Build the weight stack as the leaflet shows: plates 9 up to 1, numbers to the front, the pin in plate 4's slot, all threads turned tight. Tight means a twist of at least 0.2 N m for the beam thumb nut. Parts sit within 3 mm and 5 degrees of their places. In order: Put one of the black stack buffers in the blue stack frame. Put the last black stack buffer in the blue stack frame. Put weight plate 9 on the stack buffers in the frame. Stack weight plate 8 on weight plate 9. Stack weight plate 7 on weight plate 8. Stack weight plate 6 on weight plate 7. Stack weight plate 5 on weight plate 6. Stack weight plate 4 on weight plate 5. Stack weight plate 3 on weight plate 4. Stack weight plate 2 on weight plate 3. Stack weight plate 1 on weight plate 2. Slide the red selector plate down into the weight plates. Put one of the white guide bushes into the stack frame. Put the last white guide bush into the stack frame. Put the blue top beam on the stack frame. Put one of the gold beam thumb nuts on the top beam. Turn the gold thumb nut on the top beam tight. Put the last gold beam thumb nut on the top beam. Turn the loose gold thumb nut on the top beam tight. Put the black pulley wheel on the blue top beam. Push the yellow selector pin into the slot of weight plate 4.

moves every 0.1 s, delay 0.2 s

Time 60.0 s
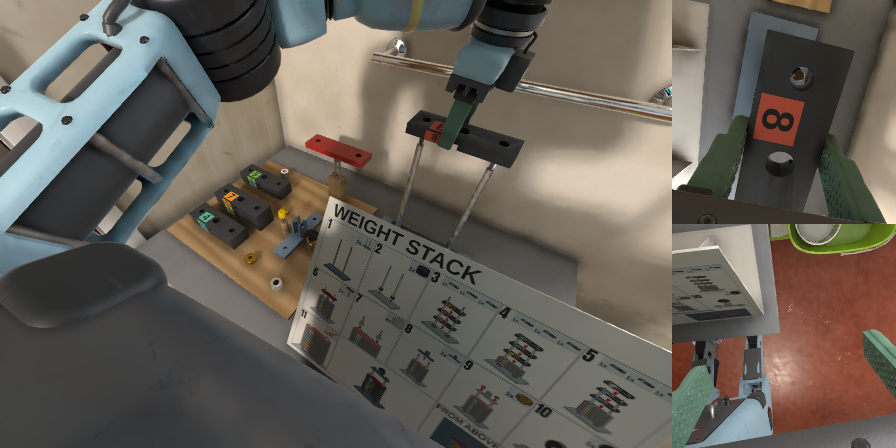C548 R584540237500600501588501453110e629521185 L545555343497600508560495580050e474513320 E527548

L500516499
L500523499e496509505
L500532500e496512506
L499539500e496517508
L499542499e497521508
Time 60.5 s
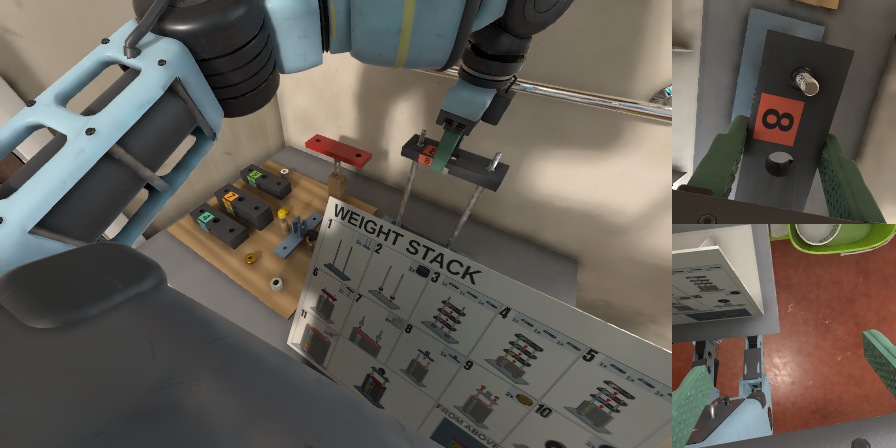C548 R584540237500600501588501453110e629521185 L546567343496600508560496580050e473519322 E527548

L500544499e499520506
L500544500e500521505
L500544499e501522504
L500544499e501522503
L500542500e503522502
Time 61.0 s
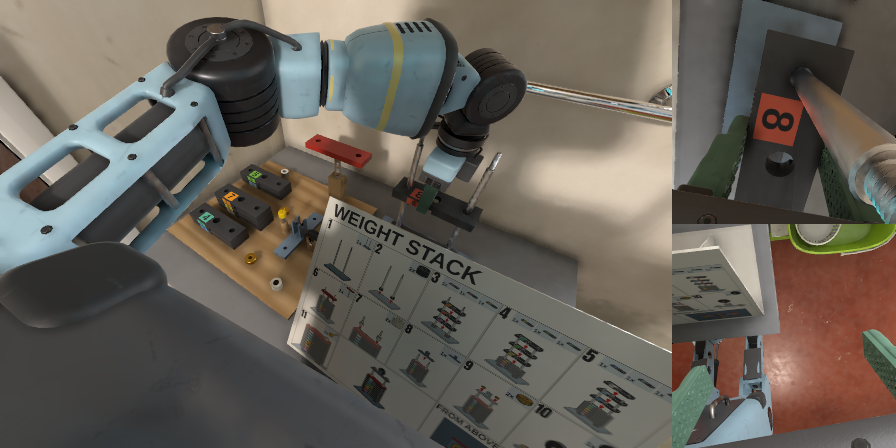C548 R584540237500600501588501453110e629521185 L546592343496600508560496580050e472531326 E527548

L500542500e503524501
L500532500e503518500
L500520499e502511500
L500509499e501505500
Le500501500
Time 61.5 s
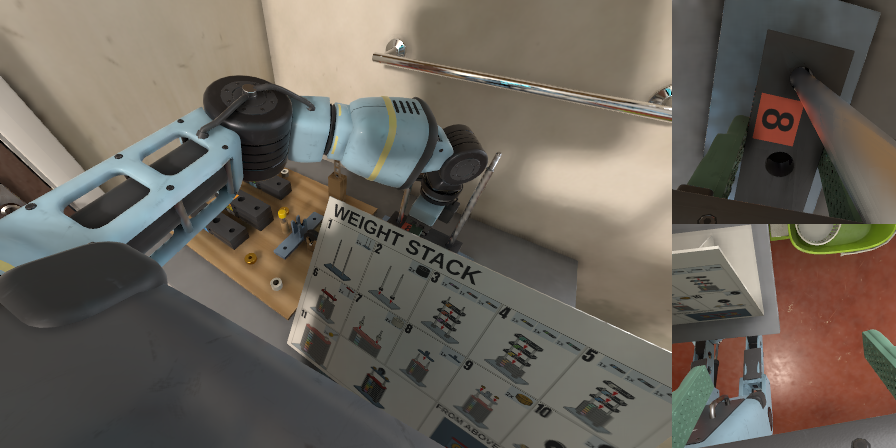C548 R584540237500600501588501453110e629521185 L545616343496600508560496580050e474542326 E527548

hold
hold
L500501500
L500504500501501499518
hold
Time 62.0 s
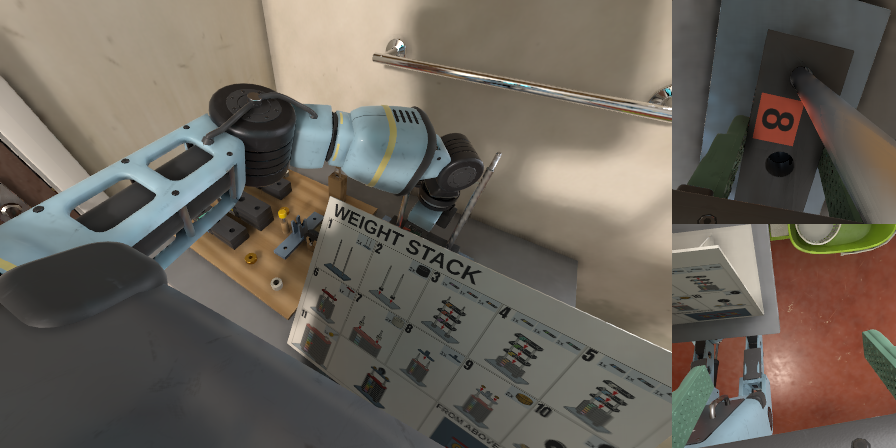C548 R584540237500600501588501453110e629521185 L546616343496600507560497580051e474542326 E527548

hold
L500498501
L500494500
L500487500
L500474500
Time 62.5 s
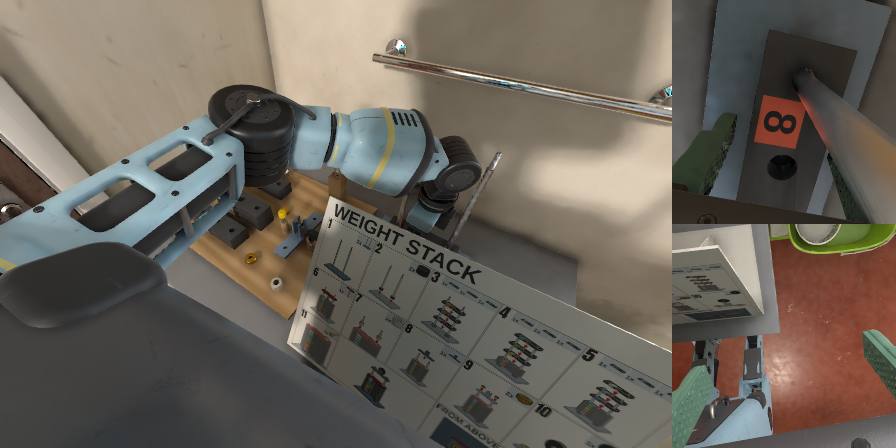C548 R584540237500600501588501453110e629521185 L546616343497600508561495579068e474542326 E527548

L500459500e497476500
L500449500e498469498
L500446500
L500445500
L499445500500499501500
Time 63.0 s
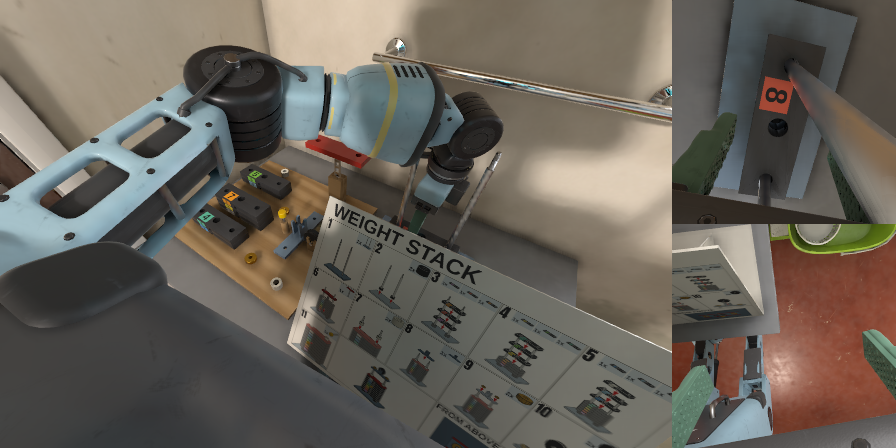C548 R584540237500600501588501453110e629521185 L546594343497600508561495579068e472530326 E527548

L500445500e502473492
L501445499e503474490
L500445499e504475489
L500445499e507476487
L492452503e498478491
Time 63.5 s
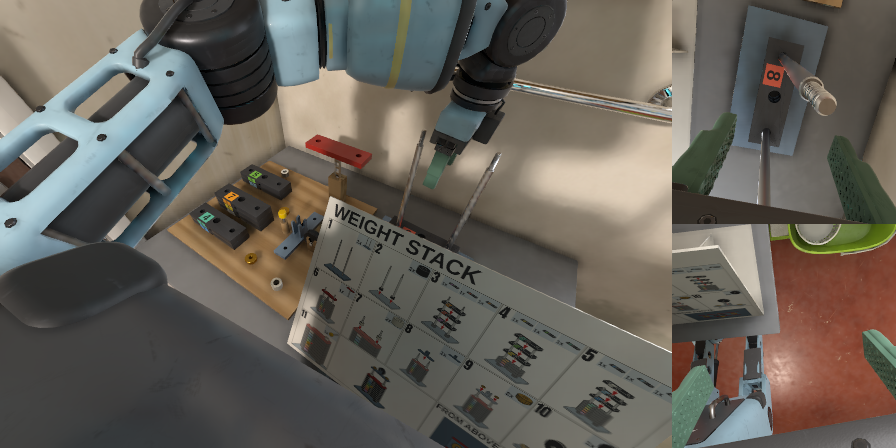C548 R584540237500600501588501453110e629521185 L545561343497600508560496580068e473516322 E527548

L477468507e481484501
L460483513e463490511
L448492516e450495515
L443497517499500500500e445499514
L442502517e445503511
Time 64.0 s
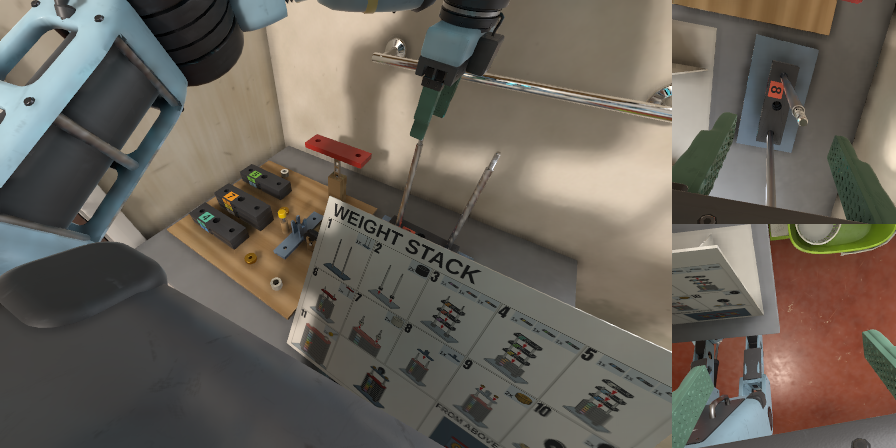C548 R584540237500600501588501453110e629521185 L527548349497600509560495580068e459509324 E527548

L443508517e446506508
L444512517
L445516517
L446521516498499501500
L447525516498498501500e456516498
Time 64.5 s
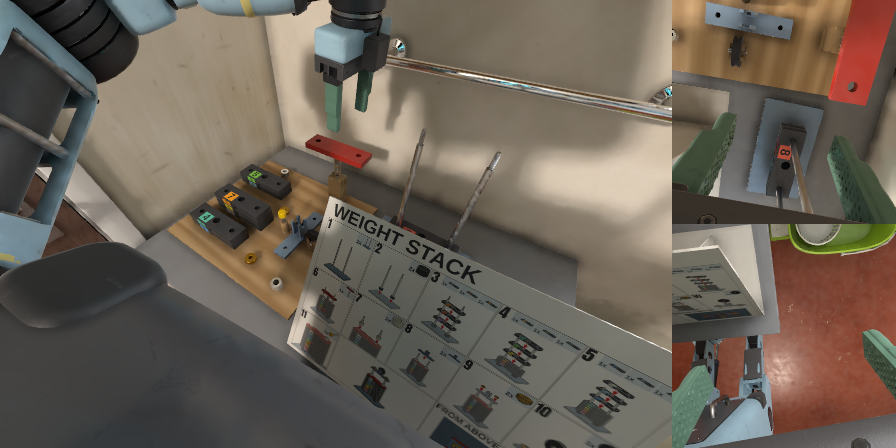C548 R584540237500600501588501453110e629521185 L497554359497600508560496580068e430513328 E527548

L449529515498498501500e458516495
L450530514
L451532514499499501500
L451532515499499501500
L452533515499499501500
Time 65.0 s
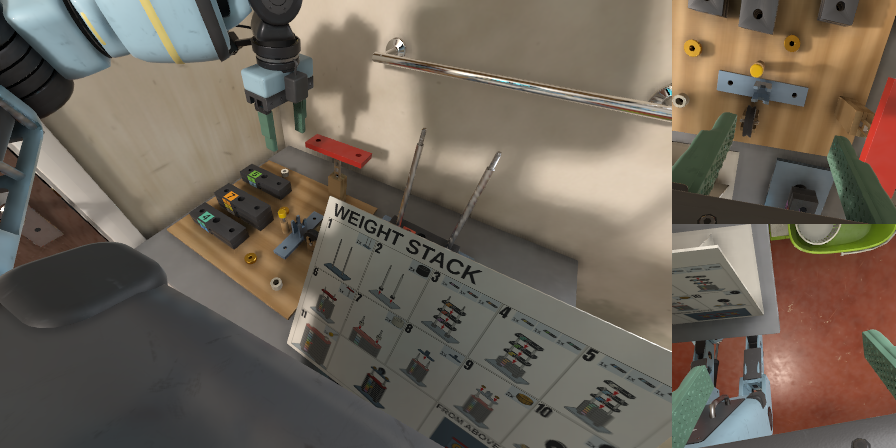C548 R584540237500600501588501453110e629521185 L472568366495600506558498581068e408523326 E527548

L453534514499499501500e472517489
L453535514e474515488
L456537514e477515488
L459542513e480517489
L468540510e486515492
